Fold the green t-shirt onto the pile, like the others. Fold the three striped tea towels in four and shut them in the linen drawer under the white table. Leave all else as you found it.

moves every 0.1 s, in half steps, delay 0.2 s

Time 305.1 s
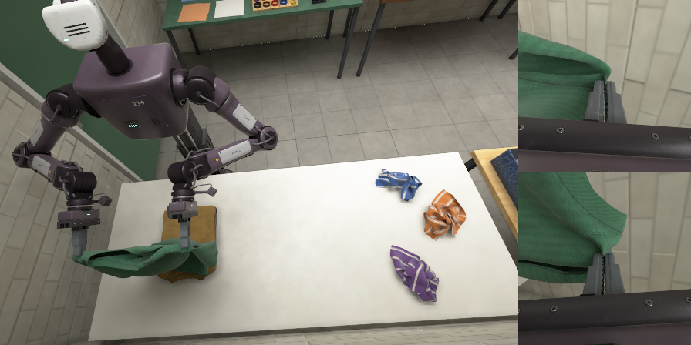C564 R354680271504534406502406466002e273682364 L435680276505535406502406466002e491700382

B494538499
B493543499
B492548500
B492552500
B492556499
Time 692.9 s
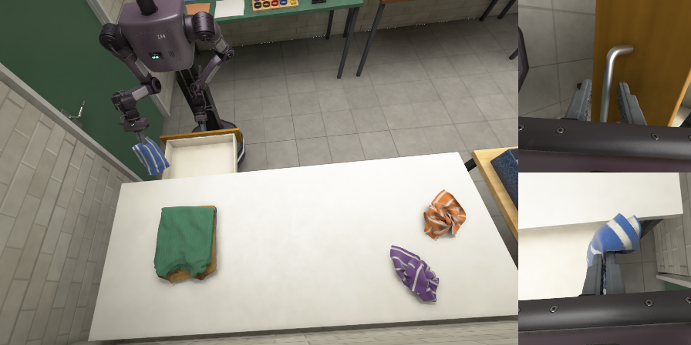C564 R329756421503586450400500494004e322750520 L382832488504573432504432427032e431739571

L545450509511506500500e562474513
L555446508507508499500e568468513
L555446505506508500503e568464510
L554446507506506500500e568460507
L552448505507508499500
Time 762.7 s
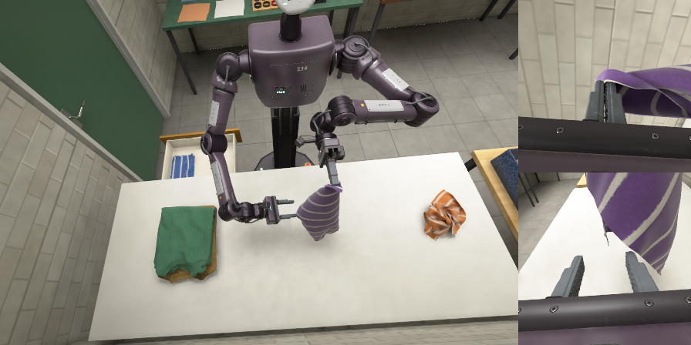C564 R520758328594531514515500401051e438709386 L545672317506506400499600506002e622671385

hold
hold
hold
hold
hold
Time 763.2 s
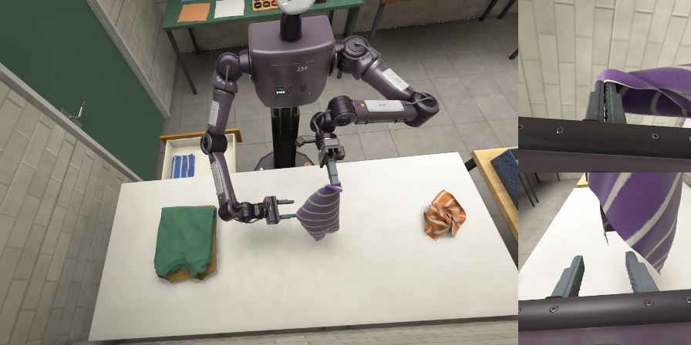C564 R520758328594531514515500401051e438709386 L545672317506506400499600506002e622671385

hold
hold
hold
hold
hold
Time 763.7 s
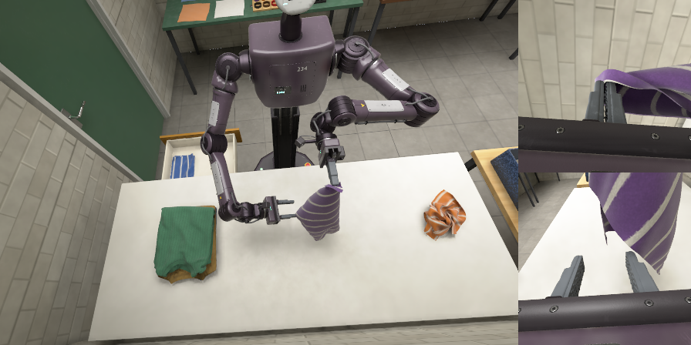C564 R520758328594531514515500401051e438709386 L545672317506506400499600506002e622671385

hold
hold
hold
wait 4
R528504506500500497497e517496486
R556512510502500496495e529496484
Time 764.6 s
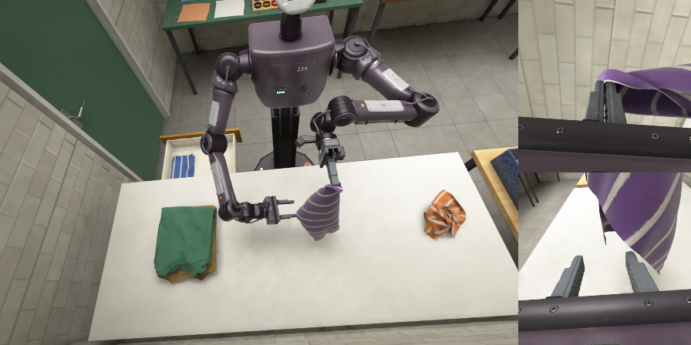C564 R520758328594531514515500401051e438709386 L545672317506506400499600506002e622671385

R565514510503500494500e539498482
R559514510502500493500
R548510509500500497496
R537508509500500500496
R531506509
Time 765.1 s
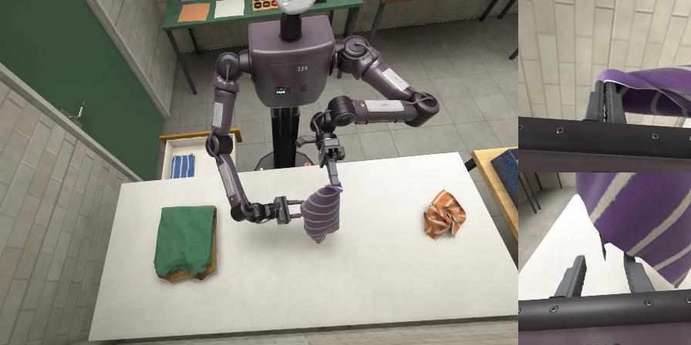C564 R533761330595526515516501401046e445710384 L545672317506506400499600506002e622671385

R531506509
R531506509
R528506509
R517502506
R506500503499500499497
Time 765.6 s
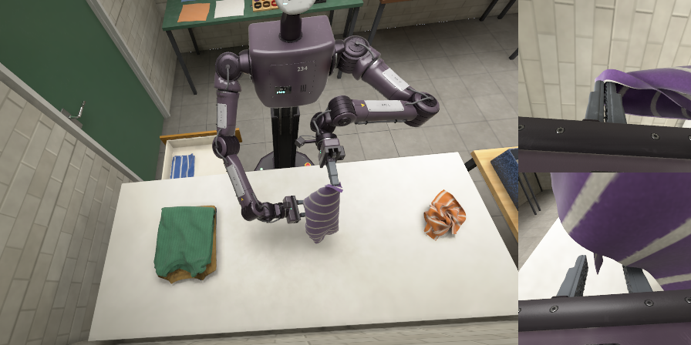C564 R543764331595526515516501401042e451711383 L545672317506506400499600506002e622671385

R498498504
hold
hold
hold
hold
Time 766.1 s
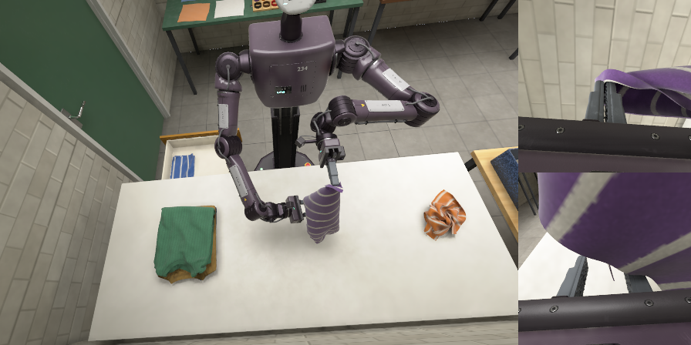C564 R545765332595526515516500401042e453711383 L545672317506506400499600506002e622671385

hold
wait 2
R498496504
hold
R498496504
hold
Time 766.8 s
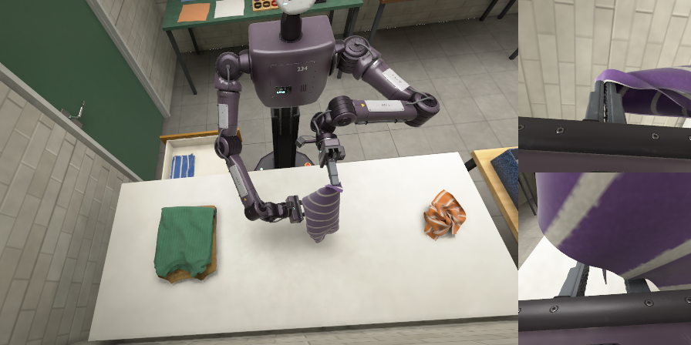C564 R545765332595526515516500401039e453711383 L545672317506506400499600506002e622671385

hold
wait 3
R498498504500500500492
hold
hold
hold
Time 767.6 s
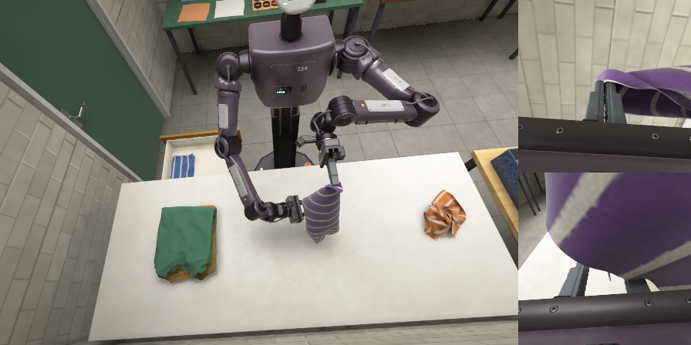C564 R545765332595526515516500401039e453711383 L545672317506506400499600506002e622671385

R500496506499500501492
hold
R498498504500500500492
hold
R500496503500500500494
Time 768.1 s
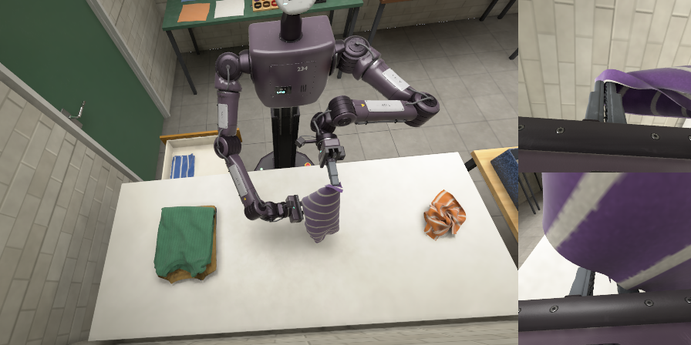C564 R545764332595526515516500401023e452711384 L545672317506506400499600506002e622671385

hold
R500498503500500500497
hold
R498498504500500500497
hold
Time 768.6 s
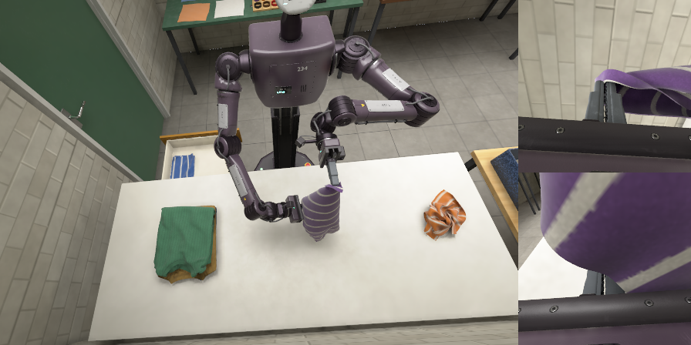C564 R545764332595526515516500401002e452711384 L545672317506506400499600506002e622671385

hold
hold
hold
hold
hold
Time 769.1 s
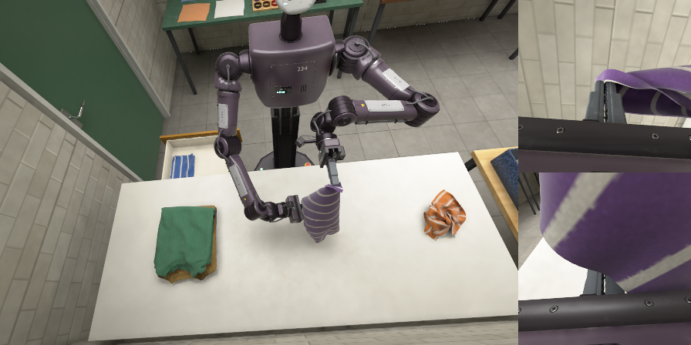C564 R545765332595526515516500401002e452711384 L545672317506506400499600506002e622671385

hold
hold
hold
hold
R494490528500508500500 L506500503501500507500
R485484548500516503500e449564591 L511504500503500514500
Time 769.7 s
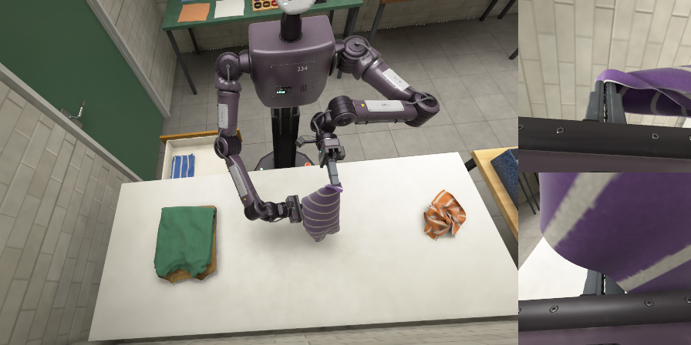C564 R545765332595526515516500401002e452711384 L545672317506506400499600506002e622671385

R473482556498520504500e454564608 L511504503504500516500
R469480563498522504500e452548612 L514506503504498518500
R466482557496524507500 L516512499504498521500
R465482530486520511500 L514512497504498524500
R463480505477516514500 L514516497505496526500
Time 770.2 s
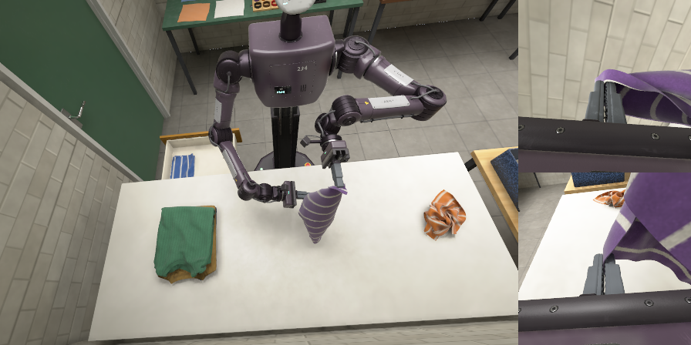C564 R539761345595531499499500400002e440724407 L549675316505510401484598509002e626667387

R460482496474516516500e473500550 L513518499505496526500
R460482496474516519500e476500550 L511516500505496526500
R460480499474516519500 L511514503505496526500
R460480499473516518500 L513516502505494526500
R460480499473516518500 L510514502504496527500
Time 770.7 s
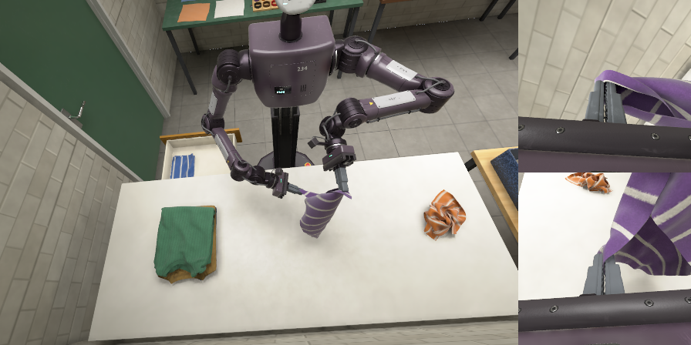C564 R528756346587542476485477404002e429726426 L553680314506516401460591512002e630662391

R459482498473516518500 L511516500504496527500
R458480496473514518500 L511514500504496524500
R459478498473514518500 L513518499505496526500
R459478498473516518500 L511516500504496527500
R459478495476516518500 L513518502505494526500
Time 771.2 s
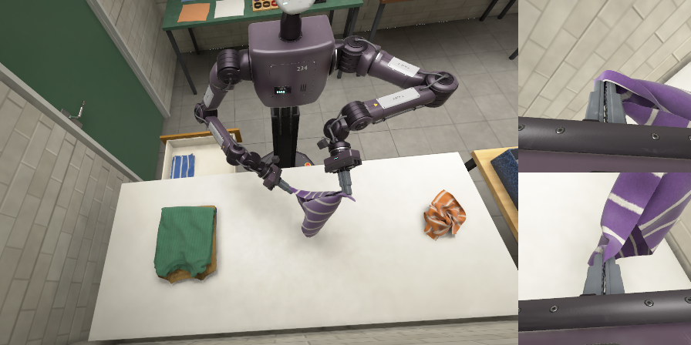C564 R517750345574547453479450416002e421722438 L556685314505521402439578514002e634660395

R458474488483516519500 L513524507508492526500e504520507
R457470478488514522500 L514532509508492526500e507518510
R455470474491514525500 L513534507508492526500e507522513
R455470474491514525500 L511534509511490526500e504530510
R455466474491514525500 L513534510511490526500e505524509
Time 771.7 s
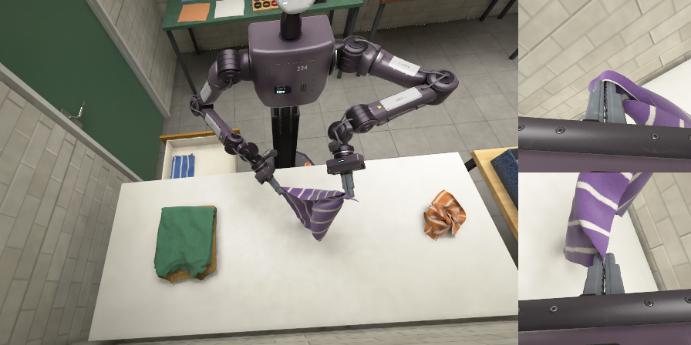C564 R505743341556551435480432429002e416718446 L560692315506529404420559513002e637662399

R454466475490514524500 L514534512508490526500e507516513
R454468478490514524500 L514532512508490526500
R454466475491514525500 L511532512509492527500
R454466475491514525500 L511534512509492527500
R460468475491514522500 L511534509509490524500
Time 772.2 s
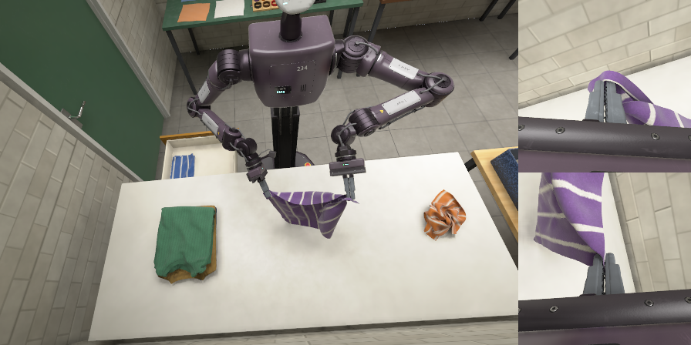C564 R492735334534556424489422438002e414716442 L564702317506539408407536509002e638669403

R468472472495512518500 L511536512509490521500
R475476468498508516500 L510540513511490520500
R479476467498508516500 L511538514514488520500
R479476467498508516500 L511538514514488520500e500510500
R478478468498508516500 L510540513512488521500e501504504
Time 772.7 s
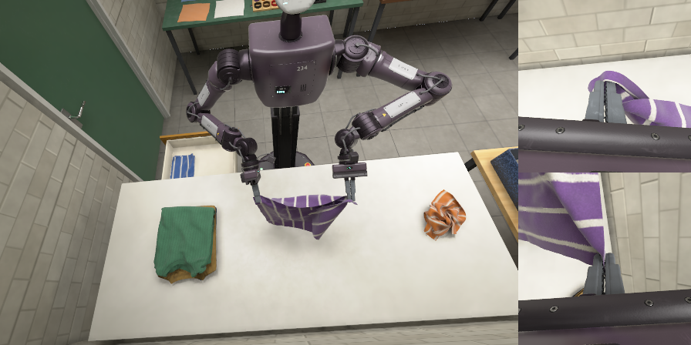C564 R482727325515557419498418442002e414716435 L567713319505549413401514502002e640672407

R482478473498506513500 L510534513511490517500
R490486487498504507500 L504518510505496509500
hold
R498498504 L498498504500500500500
hold
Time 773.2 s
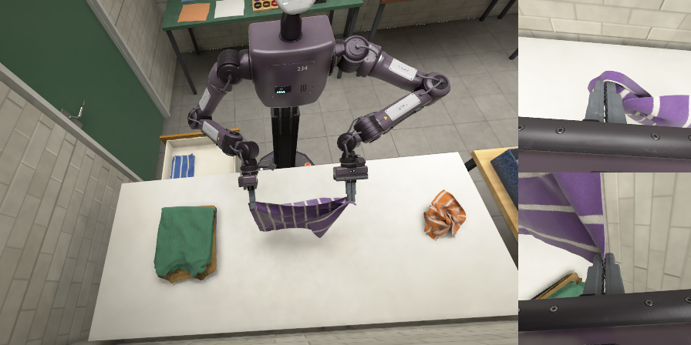C564 R479722318504557418503418443002e416717425 L569721321504557418400500495002e641674409

hold
hold
hold
R500500500
R500502500
